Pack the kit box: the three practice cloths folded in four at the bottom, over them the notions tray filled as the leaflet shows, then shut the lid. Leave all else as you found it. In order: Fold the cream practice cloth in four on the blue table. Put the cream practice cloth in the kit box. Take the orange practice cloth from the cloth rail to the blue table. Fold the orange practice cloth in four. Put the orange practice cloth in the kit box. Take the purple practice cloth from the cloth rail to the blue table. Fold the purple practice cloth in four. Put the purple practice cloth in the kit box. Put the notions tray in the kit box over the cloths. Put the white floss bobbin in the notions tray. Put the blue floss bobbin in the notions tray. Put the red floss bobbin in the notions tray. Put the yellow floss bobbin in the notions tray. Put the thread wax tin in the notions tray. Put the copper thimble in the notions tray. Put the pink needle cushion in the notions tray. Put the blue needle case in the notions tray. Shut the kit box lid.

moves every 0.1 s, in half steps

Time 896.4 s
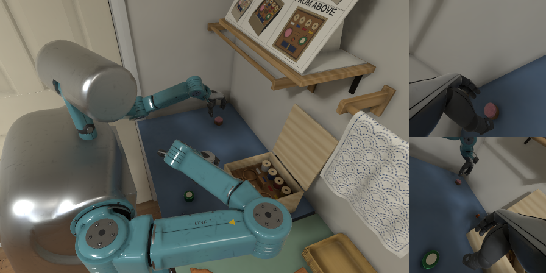C542 R501667387503600502567496574056t515511624i521583626m504582625e533616312 L519674494510599510429514431061t515491624i521415625m504415625e428656470

R447544503497482505500
R453550500497482505500
R461558500497486503500e494532518
R471564498e491536516
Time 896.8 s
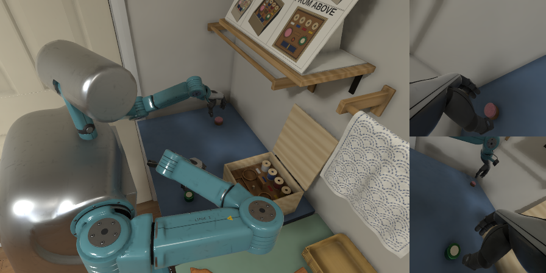C542 R491677387500600500558500582058t515510624i521583626m504583625e531623317 L519674494510599510429514431061t515491624i521415625m504415625e428655470

R481568498e492542510
R489566498t500501500
R496554499i500499500m500499500
R498538500t500502500i500498500m500498500
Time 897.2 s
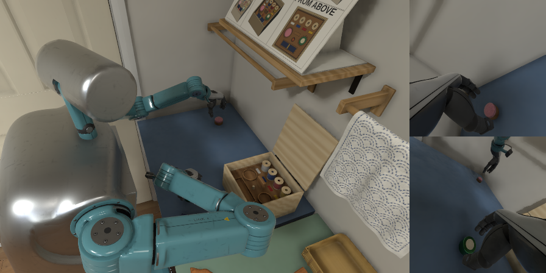C542 R488690387500600500557500582057t515511624i521583626m504583625e529631319 L519674494510599510429514431061t515491624i521415625m504415625e428655470

R500526500t500504500
R500518500t500502500
R502512500t500503500i500498500m500498500
R502510500t500499500i500500499m500499500
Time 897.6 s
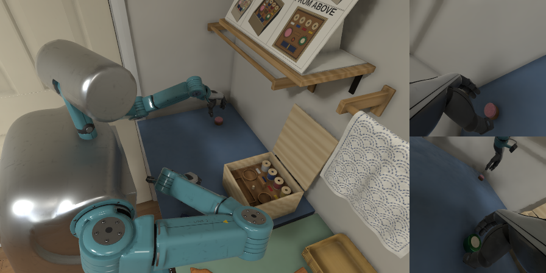C542 R488695387500600500557500582053t515513624i521581626m504581625e529634318 L519674494510599510429514431061t515491624i521415625m504415625e428655470

R500508500t500499500i500499500
R500506500t500499500
hold
hold
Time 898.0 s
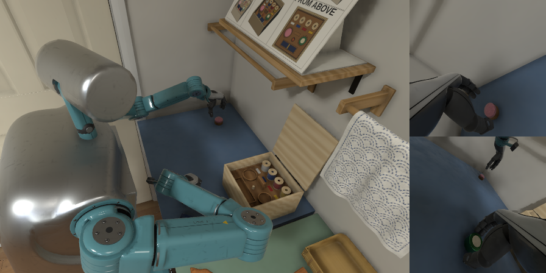C542 R488696387500600500557500582052t515513624i521580626m504580625e529635318 L519674494510599510429514431061t515491624i521415625m504415625e428655470

hold
Rt500501500i500499500m500499500
Rt500506500i500496500m500498500
Rt500502500i500497500
Rt500504500i500497500m500498500
Rt500508499i500494499m500496499
Rt500503500i500497500m500496500
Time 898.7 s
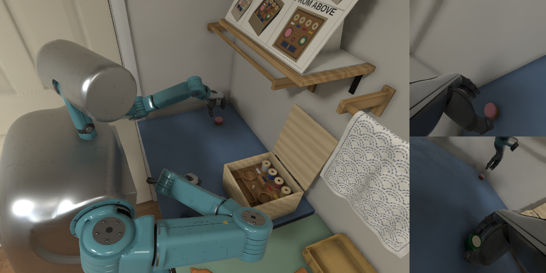C542 R488696387500600500557500582042t515519624i521575625m504577625e529635318 L519674494510599510429514431061t515491624i521415625m504415625e428655470

Rt500504500i500496500
Rt500499500i500501500
Rt500501500i500498500
Rt500505499i500495499m500497499
Rt501512498i500491498m500496499
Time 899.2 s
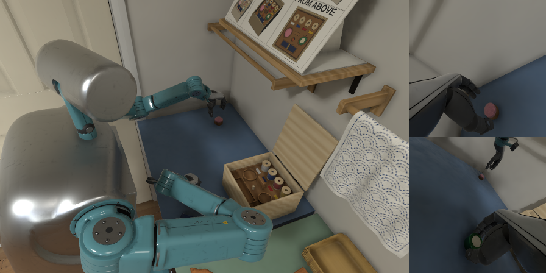C542 R488696387500600500557500582035t515522624i521571625m504573625e529635318 L519674494510599510429514431061t515491624i521415625m504415625e428655470

Rt501512498i500491498m500496499
hold
Rt501512497i500491498m500496499
Ri500490498
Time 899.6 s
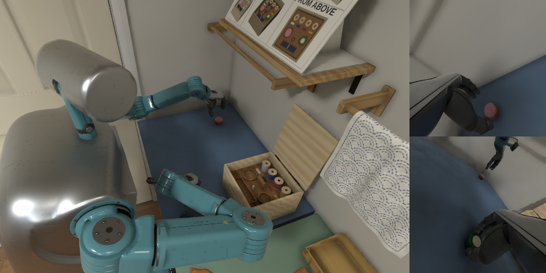C542 R488696387500600500557500582032t515524624i521571625m504572625e529635318 L519674494510599510429514431061t515491624i521415625m504415625e428655470

Rt501513497
hold
Ri499490498m500496499
hold
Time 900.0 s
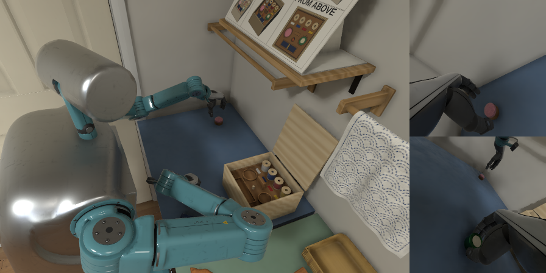C542 R488696387500600500557500582032t515524624i522570625m504571625e529635318 L519674494510599510429514431061t515491624i521415625m504415625e428655470

Rt502514497i499489498
hold
hold
hold
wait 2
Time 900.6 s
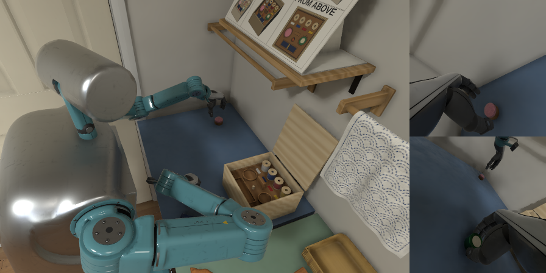C542 R488696387500600500557500582032t515524624i521570625m504571625e529635318 L519674494510599510429514431061t515491624i521415625m504415625e428655470

R502486502
R507470503
R513452503e510462498
R519444502502500498500e513454493
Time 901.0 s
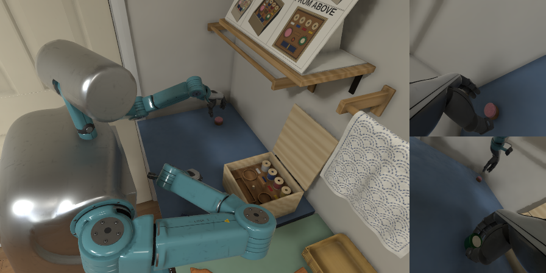C542 R490689387500600500557500582032t515524624i521570625m504571625e530631318 L519674494510599510429514431061t515491624i521415625m504415625e428655470

R527442502e511454485
R533442501502502498500e510458479
R539444500502504498500e509460474
R541450499503504497500e508462472
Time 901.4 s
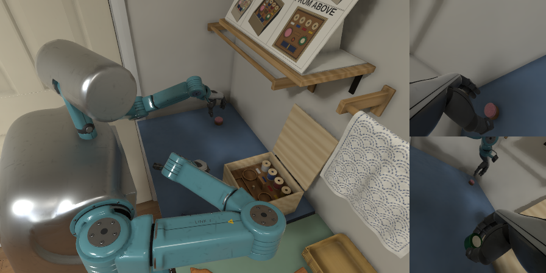C542 R497677387502600501559498581032t515524624i521570625m504571625e532622314 L519674494510599510429514431061t515491624i521415625m504415625e428655470

R545452499503504497500
R546454496502506498500
R548456494500512498500
R549458492500516498500
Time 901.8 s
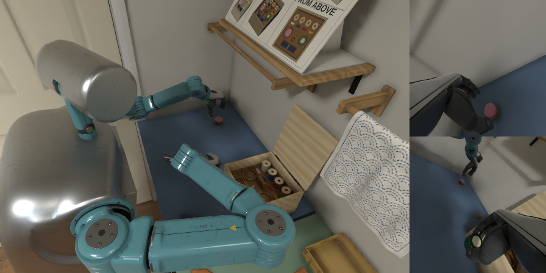C542 R507667386504600502564496577032t515524624i521570625m504571625e533615307 L519674494510599510429514431061t515491624i521415625m504415625e428656470

R553460489500520498500
R554464486500520500500
R554468484500520500500
R557472482500522498500
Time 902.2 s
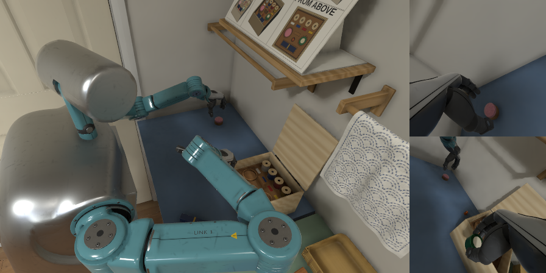C542 R519660383504600502574496567031t516524624i521569625m504571625e533611301 L519674494510599510429514431061t515491624i521415625m504415625e428656470

R559482481500522498500e498484474
R562490483500520500500
R561498481500518500500
R561502479500518500500
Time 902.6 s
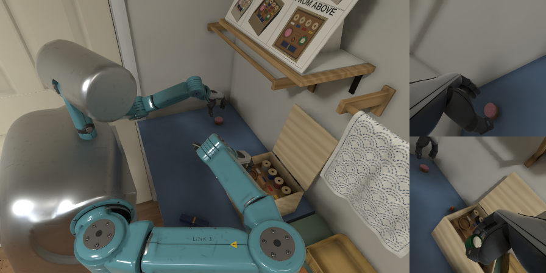C542 R532658379505600501583496556031t516524624i521569625m504571625e533609296 L519674494510599510429514431061t515491624i521415625m504415625e428655470

R563506478500518500500
R563508478500516500500
R561510479500516498500
R560514483500518498500
